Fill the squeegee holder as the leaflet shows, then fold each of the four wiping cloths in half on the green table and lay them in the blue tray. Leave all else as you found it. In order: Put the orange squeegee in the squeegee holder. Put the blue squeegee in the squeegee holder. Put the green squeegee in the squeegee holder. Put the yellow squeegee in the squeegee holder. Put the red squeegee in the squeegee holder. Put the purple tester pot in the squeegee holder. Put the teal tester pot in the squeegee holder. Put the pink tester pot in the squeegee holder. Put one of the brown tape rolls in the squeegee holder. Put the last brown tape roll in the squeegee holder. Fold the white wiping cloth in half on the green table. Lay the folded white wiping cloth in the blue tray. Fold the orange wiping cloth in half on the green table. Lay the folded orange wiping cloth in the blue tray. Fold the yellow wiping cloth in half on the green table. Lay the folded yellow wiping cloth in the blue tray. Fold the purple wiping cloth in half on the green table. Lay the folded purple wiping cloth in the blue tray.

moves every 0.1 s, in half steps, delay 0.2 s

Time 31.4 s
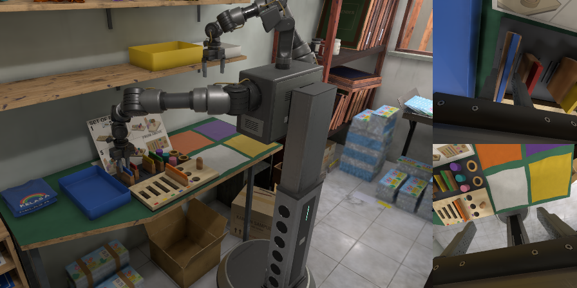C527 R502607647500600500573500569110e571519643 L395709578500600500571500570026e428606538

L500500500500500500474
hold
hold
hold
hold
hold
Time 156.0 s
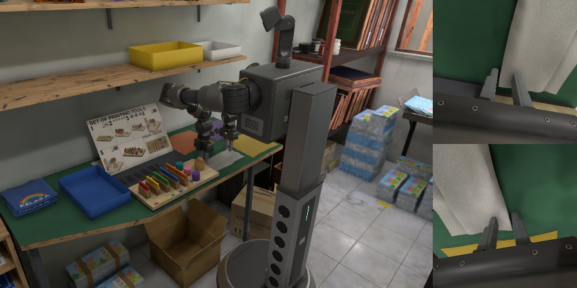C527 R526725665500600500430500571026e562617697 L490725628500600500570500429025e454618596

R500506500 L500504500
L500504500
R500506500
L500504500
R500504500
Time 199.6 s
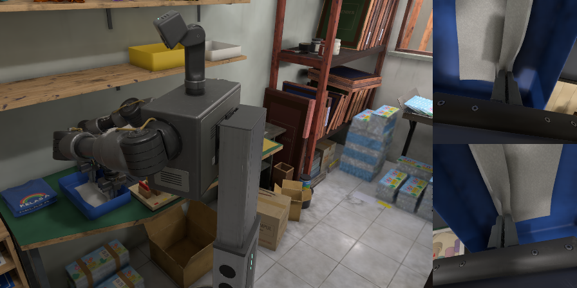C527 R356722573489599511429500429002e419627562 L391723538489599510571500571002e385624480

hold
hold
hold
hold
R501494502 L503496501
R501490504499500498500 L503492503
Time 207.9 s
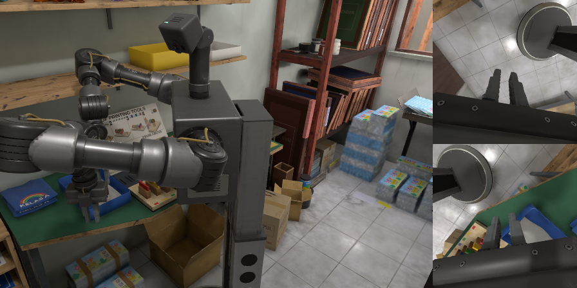C527 R402669488500600500402500483016e387572543 L411669438500600500598500517016e408574386

B495500579
B495500576
B496500572
B496500568
B496500562
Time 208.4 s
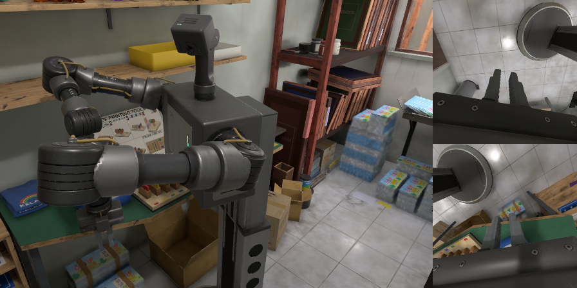C527 R406669458500600500411500454016e375572505 L430669413500600500589500546016e442574362

B496500555
R501500502 B497500548
L499500503 B497500541
R499500503 B498500532
B498500523
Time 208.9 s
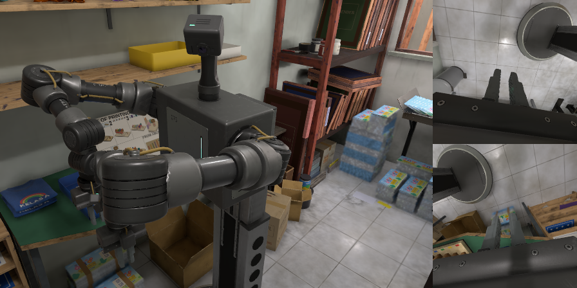C527 R415669438500600500423500437016e374572476 L447669399500600500577500563016e471574352

L499500503 B499500514
R499500503 L497500503 B499500506
B496500501
B488500499
B480500500
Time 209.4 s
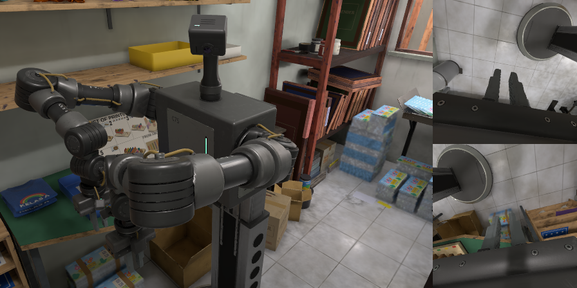C527 R418669433500600500427500432016e375572466 L452669396500600500573500568016e482574350

B471500501
B463500501
B456500501
B450500501
B445500501
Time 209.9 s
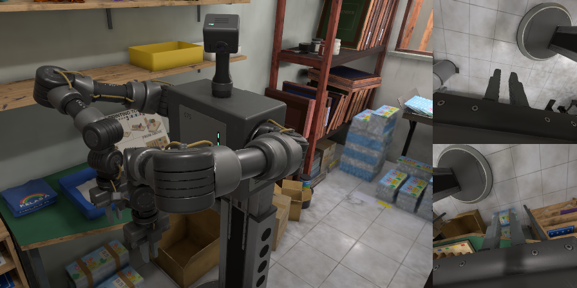C527 R428669443500600500427500432016e384572475 L463669406500600500573500568016e490574359

B440500501
L503498501 B435500501
B432500500
B430500500
B428500500
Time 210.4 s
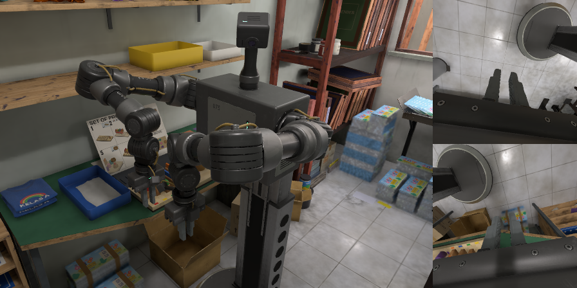C527 R452669465500600500427500432016e407572496 L486669428500600500573500568016e513574379

B429500500
B431500500
B432500500
B435500500
B440500500
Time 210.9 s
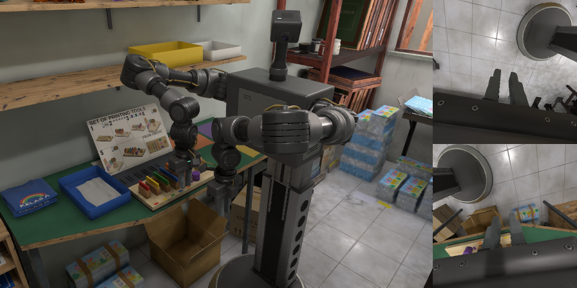C527 R480669491500600500427500432016e435572522 L514669454500600500573500568016e541574405

B446500500
B451500500
B459500500
B466500500
B473500500
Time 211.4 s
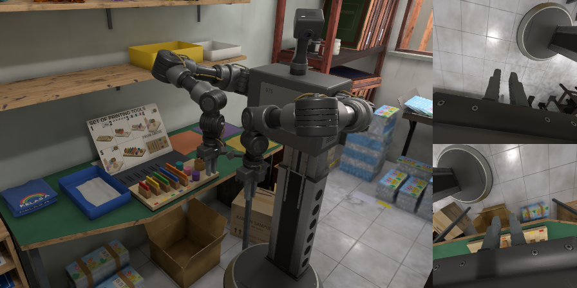C527 R502669511500600500427500432016e458572543 L537669474500600499573500568016e564574426

B481500500
B490500500
B498500498
B501500493
B502500485
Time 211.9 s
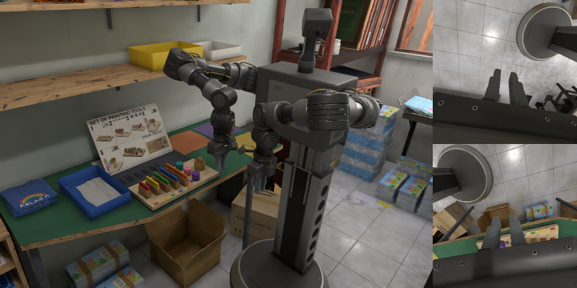C527 R511669519500600500427499432016e467572552 L545669482500600499573501568016e574574435

B502500478
R500498506 B502500471
L500498504 B503500465
B504500459
B504500453
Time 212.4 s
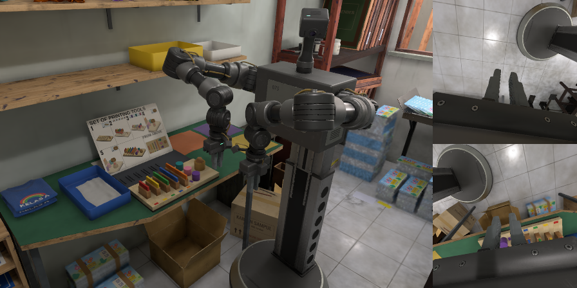C527 R506669524500600500422500437016e466572559 L538669485500600500578500563016e566574436

B504500448
B505499442
B505499437
L499500503 B505499433
R499500503 L499500503 B506499429
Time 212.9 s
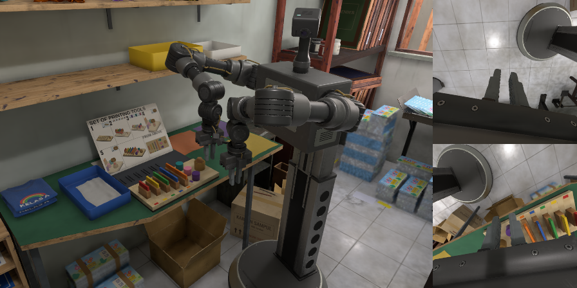C527 R498669542500600500411500453016e465572582 L521669497500600500588500547016e541574444

B507499426
B507499422
B507499419
B507499417
B507499415
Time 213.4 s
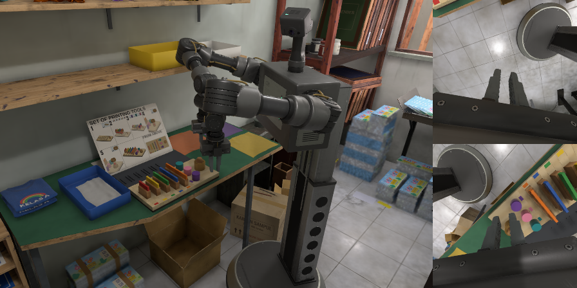C527 R493669569500600500402500480016e472572616 L503669520500600500598500520016e508574463

B507499416
B507499416
B507499416
B506499416
B506499418
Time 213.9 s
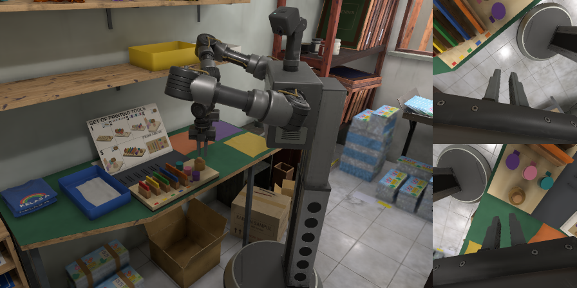C527 R496669601500600500401500512016e492572652 L490669551500600500599500489016e477574495

B507499420
B507499424
B506499426
B505499429
B505499434
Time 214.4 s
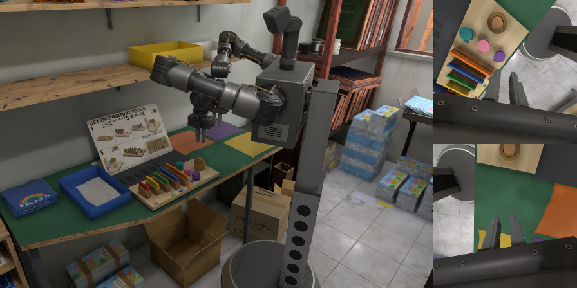C527 R509669629500600500409500541016e520572679 L488669582500600500591500460016e459574533

B505499439
B505499444
B504499449
R499500498 B503499455
L499500498 B503499462
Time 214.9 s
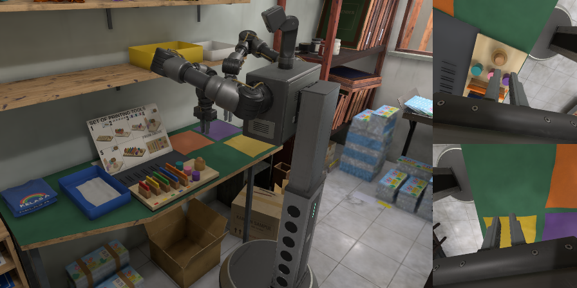C527 R524669647500600500421500561016e547572693 L493669607500600500579500439016e453574567

B503499468
R499500498 B502499475
L499500498 B501499481
B500499488
R499498496 L499500496
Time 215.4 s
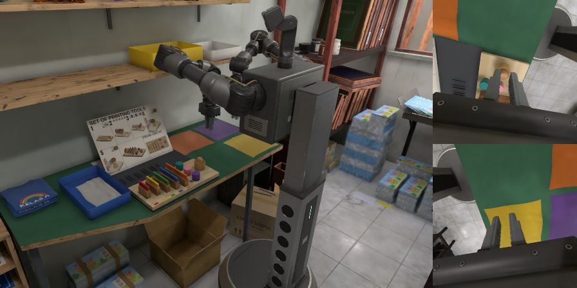C527 R533669654500600500429500570016e564572698 L498669619500600500571500430016e453574586

hold
hold
L500500500
hold
R501500502
